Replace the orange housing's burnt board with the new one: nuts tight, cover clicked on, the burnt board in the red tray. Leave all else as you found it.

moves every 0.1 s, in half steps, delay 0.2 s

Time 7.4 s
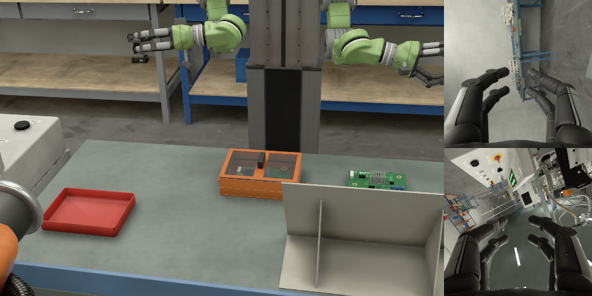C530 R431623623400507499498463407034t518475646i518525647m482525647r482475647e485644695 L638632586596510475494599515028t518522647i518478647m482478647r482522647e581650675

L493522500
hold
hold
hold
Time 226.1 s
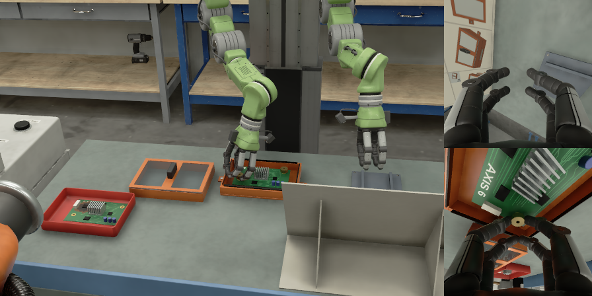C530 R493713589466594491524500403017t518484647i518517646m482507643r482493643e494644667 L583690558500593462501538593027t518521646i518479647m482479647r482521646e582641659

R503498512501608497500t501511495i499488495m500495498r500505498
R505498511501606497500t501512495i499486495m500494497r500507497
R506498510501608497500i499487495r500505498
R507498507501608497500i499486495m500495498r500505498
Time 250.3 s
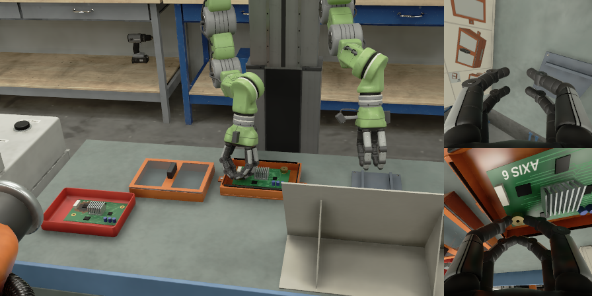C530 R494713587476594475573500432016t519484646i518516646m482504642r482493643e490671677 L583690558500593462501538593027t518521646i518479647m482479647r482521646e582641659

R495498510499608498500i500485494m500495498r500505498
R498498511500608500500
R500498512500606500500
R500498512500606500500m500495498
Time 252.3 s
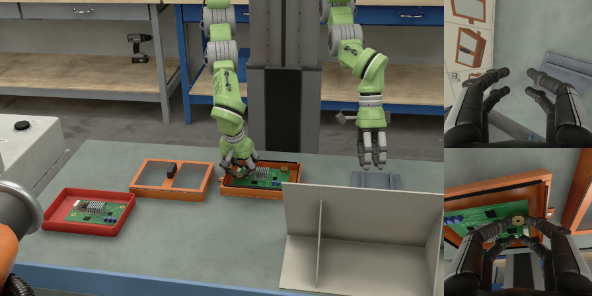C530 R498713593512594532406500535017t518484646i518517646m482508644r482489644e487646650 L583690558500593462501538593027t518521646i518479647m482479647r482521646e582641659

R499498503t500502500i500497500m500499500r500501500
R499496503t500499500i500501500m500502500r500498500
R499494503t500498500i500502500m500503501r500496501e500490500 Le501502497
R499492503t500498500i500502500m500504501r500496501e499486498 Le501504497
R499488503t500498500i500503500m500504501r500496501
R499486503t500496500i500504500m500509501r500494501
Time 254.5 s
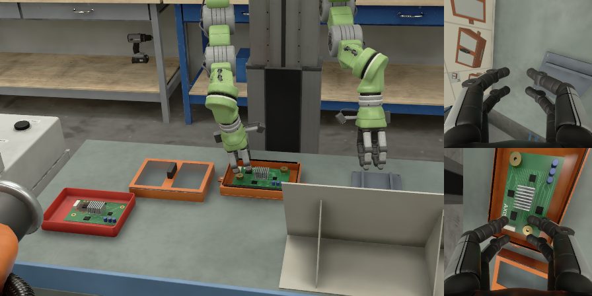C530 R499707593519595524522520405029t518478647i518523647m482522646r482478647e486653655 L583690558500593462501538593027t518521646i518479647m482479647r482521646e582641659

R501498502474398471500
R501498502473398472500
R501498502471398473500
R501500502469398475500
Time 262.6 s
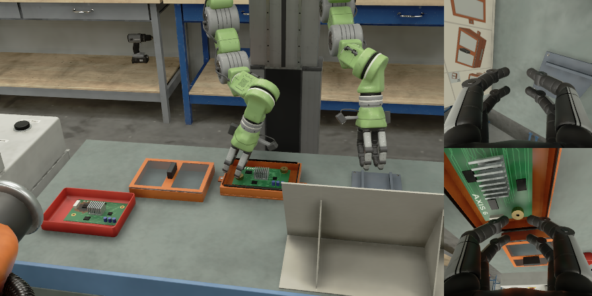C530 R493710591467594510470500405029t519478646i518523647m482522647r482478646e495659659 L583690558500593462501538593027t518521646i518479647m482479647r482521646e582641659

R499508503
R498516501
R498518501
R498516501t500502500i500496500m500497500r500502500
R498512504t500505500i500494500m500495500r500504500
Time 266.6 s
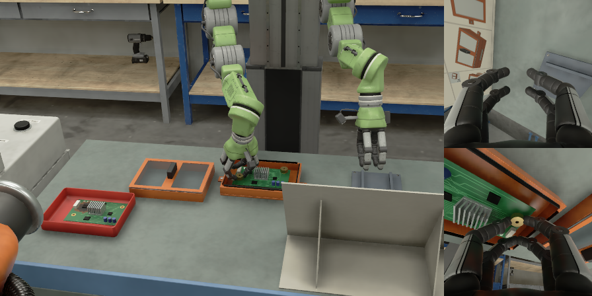C530 R495714594489594532406500466015t517484646i518515646m482503641r482494642e492650650 L583690558500593462501538593027t518521646i518479647m482479647r482521646e582641659

R503498498498524501500t501530482i499458473
R506498498498546501500i499458473e491478489 Le501502497
R504496500499536498500i499458473
R502496496499514498500i498458473
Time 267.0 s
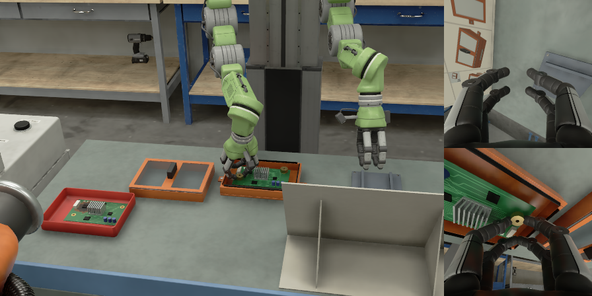C530 R495714594492594533403500477014t518485646i518514646m482503641r482494642e491648649 L583690558500593462501538593027t518521646i518479647m482479647r482521646e582641658

Ri498458473
Ri498459473
Rt501524488i498467482m500478486r500524486
Rt500508497i499488496m500492496r500509496
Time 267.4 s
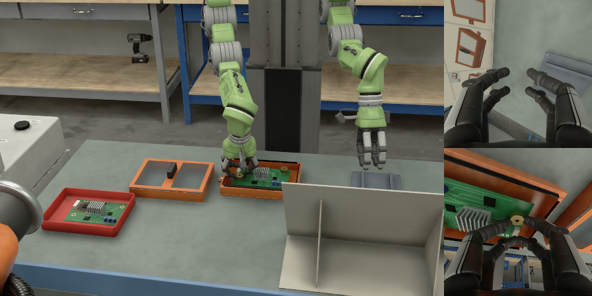C530 R496714595496594535401500487014t517485646i518514646m482503641r482494642e490647649 L583690558500593462501538593027t518521646i518479647m482479647r482521646e582641658

Rt500499500i500500501m500501500r500499500
Rt500499500i500501500
R501498497t501499500i500501500m500501500r500499500
Rt500499500i500501499m500501500r500499500
Rt500497499i500502499m500503500r500497500
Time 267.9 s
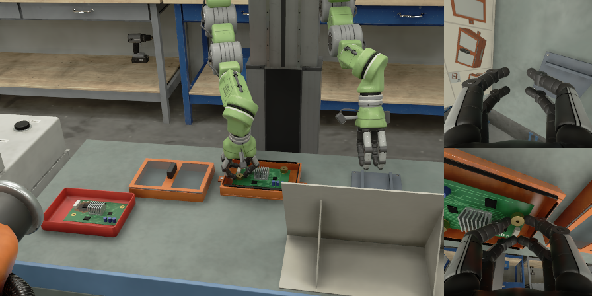C530 R496714594496594534401500488019t517482646i518517647m482506642r482492643e490647649 L583690558500593462501538593027t518521646i518479647m482479647r482521646e582641658

Rt500497499i500502499m500502500
Rt500499500
Ri500502500m500506501r500496501
Rt501500501m500510503r500493503
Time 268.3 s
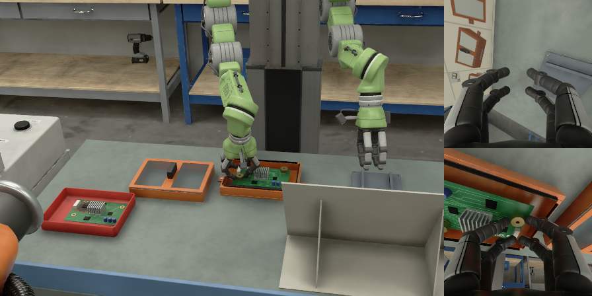C530 R496714594496594534401500487024t517480646i518519646m482508642r482489643e490647649 L583690558500593462501538593027t518521646i518479647m482479647r482521646e582641659

R499496503m500511503r500492503
R499492503500496500500t501499500m500508503r500493502
R498490501496470498500m500505502r500496501
R494490499492440495500i500501501m500503501r500497501
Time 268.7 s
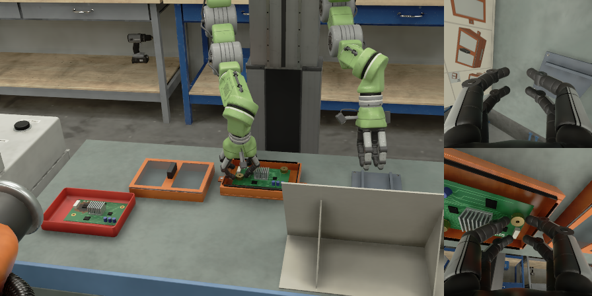C530 R496713593495594533401500484025t518479646i518520646m482519646r482481646e490647649 L583690558500593462501538593027t518521646i518479647m482479647r482521646e582641659

R492492498492426498500
R494496499494424499500
R494498499498422501500
R493500497500422504500
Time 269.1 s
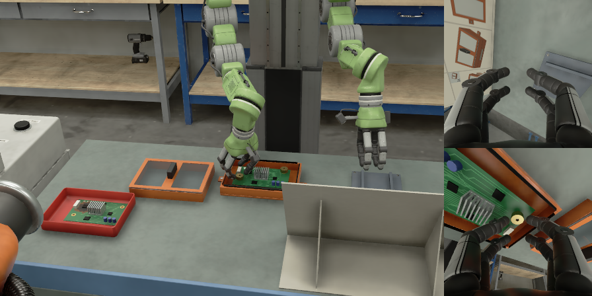C530 R495712592483596524419500442027t518479646i518522647m482521646r482479646e492652654 L583690558500593462501538593027t518521646i518479647m482479647r482521646e582641659

R493504497503422508500
R494508499505428508500
R496508500503454505500
R498506501t500502500i500496499m500498500r500502500
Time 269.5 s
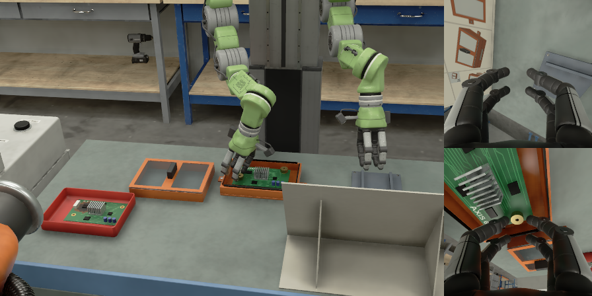C530 R493713591469594512462500408027t518479646i518522647m482521646r482479646e495657659 L583690558500593462501538593027t518521646i518479647m482479647r482521646e582641659

R498504501500498500500t500504500i500494499m500496500r500504500
hold
Rt500504500i500496500m500496500r500505500
Rt500504499i500494498m500494498r500507498
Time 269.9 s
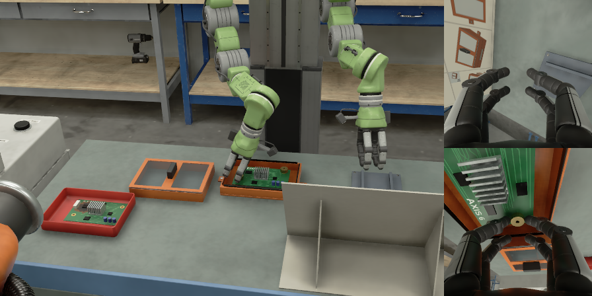C530 R493714591467594511469500405020t518482646i518518646m482518646r482482646e495658659 L583690558500593462501538593027t518521646i518479647m482479647r482521646e582641659

Rt500516493i500477490m500477490r500523490
Rt500527486i500463478m500464479r500535479
Rt500530483i500459473m500466477r500534477
Rt500530483i500458473m500471480r500529480
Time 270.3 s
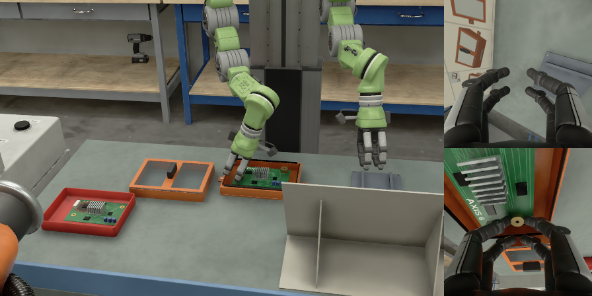C530 R493714591468594511469500405016t518484646i518515646m482505642r482495642e495658659 L583690558500593462501538593027t518521646i518479647m482479647r482521646e582641659

Rt500530483r500529480
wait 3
R499496503500506500500
R499496503500516500500
R500498504500528500500
R502498506500540500500
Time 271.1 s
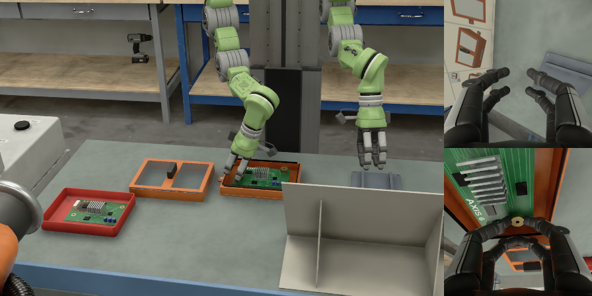C530 R493714591468594512466500406015t519484645i518515646m482505641r482495641e495657658 L583690558500593462501538593027t518521646i518479647m482479647r482521646e582641659

R503498505499550498500
R502496506499554498500
R502496506500536500500
R500498504500514500500
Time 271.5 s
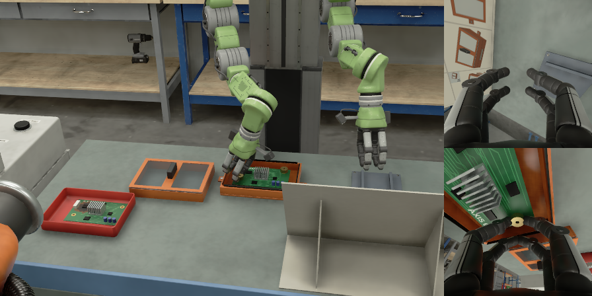C530 R493714592473594521439500421014t517484645i518514645m482505641r482495641e494653654 L583690558500593462501538593027t518521646i518479647m482479647r482521646e582641659

hold
hold
hold
hold
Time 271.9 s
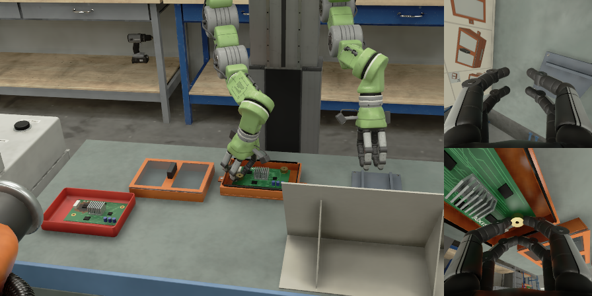C530 R494714592475594524431500428014t517484645i518515645m482505641r482495641e494652654 L583690558500593462501538593027t518521646i518479647m482479647r482521646e582641659

R500498504500526500500
R503498505500548500500
R503496505500538500500
hold
R499498503
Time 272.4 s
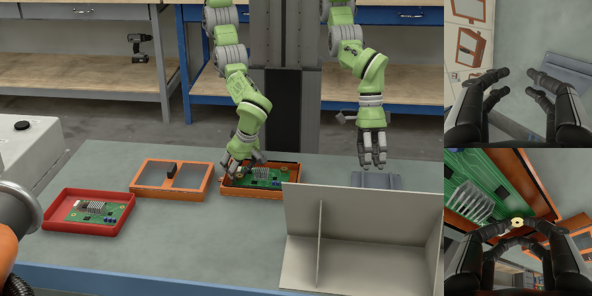C530 R494714593480594528418500443015t517484645i518515645m482505641r482495641e493649651 L583690558500593462501538593027t518521646i518479647m482479647r482521646e582641659

R502496499499502498500
R503496498499506498500
R504498500499526498500
R507498500500544500500
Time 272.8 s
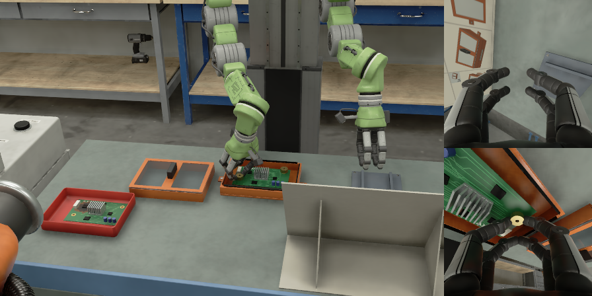C530 R494714594481594529416500446014t518485645i518514645m482505641r482495641e493649651 L583690558500593462501538593027t518521646i518479647m482479647r482521646e582641659

R506496498498536501500
hold
Ri499460473
Ri499460473
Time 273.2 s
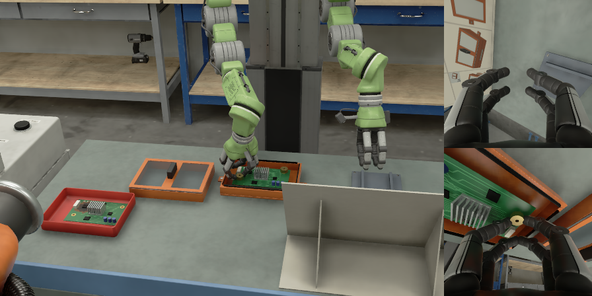C530 R495714594487594533406499465013t517485645i518514645m482505641r482495641e492647650 L583690558500593462501538593027t518521646i518479647m482479647r482521646e582641658

Rt502523488i499468482m500477486r500523486
Rt500508497i499488496m500492496r500508496
Rt499499500i500501500m500501500r500500501
Rt499498500i500501500r500499500
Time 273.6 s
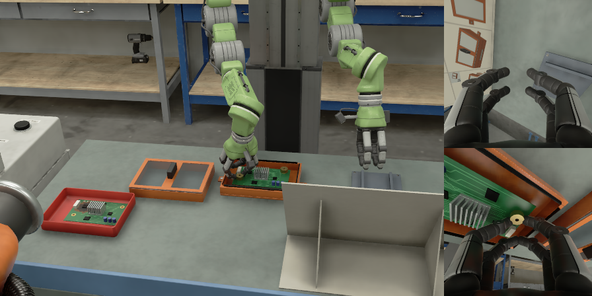C530 R494715595488594533406499466012t517485645i518514645m482505641r482495642e492647650 L583690559500593462501538593027t518521646i518479647m482479647r482521646e582641658

R504498495499500498500t500498500i500501500m500501500r500499500
R502498499t501499499i500501499m500501499r500498499
Rt501498500i500501500m500502500r500498500
Ri500501499r500498500
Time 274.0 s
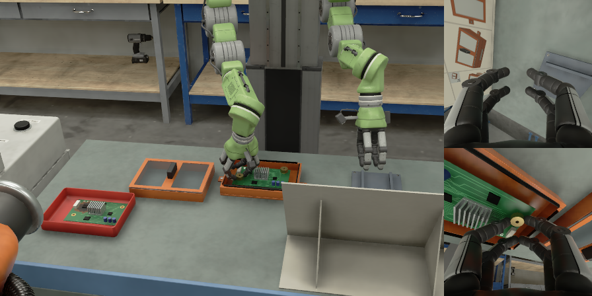C530 R495714593488594533406500466019t516482646i518517646m482507642r482493642e492647649 L583690558500593463501537593027t518521646i518479647m482479647r482521646e582641658

R498494504t500499500r500499500
R499480503t500501500
R497462502t500499500i500503500m500504501r500496501
R486440504493504500500t501496501i500506501m500511503r500489503
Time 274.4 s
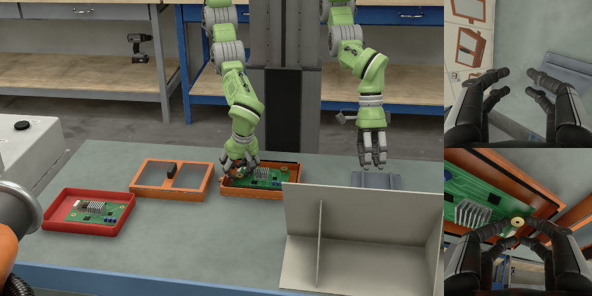C530 R495713593488594532406500466022t517480645i518518645m482509642r482491642e492646649 L583690558500593462501538593027t518521646i518479647m482479647r482521646e582641659

R470428505487508501500m500513504r500487504
R449444509478514502500t501496501i500504501m500511503r500489503
R430468509469520503500m500507502r500493502
R421486510466524503500m500504501r500496501
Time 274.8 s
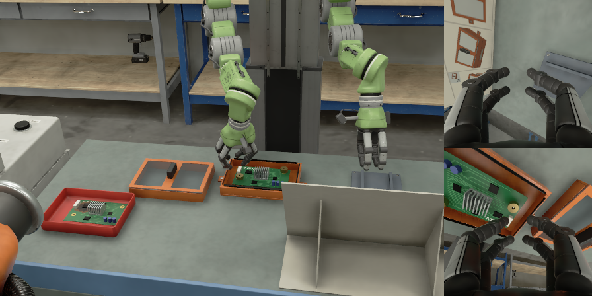C530 R489700593489597523404496472031t518477646i518523646m482520645r482480646e489644656 L583690558500593463501537593027t518521646i518479647m482479647r482521646e582641659

R421492510466524503500i500501500
R423494509467522500500r500498500
R423494509466522498500m500501500
R423492509466524498500
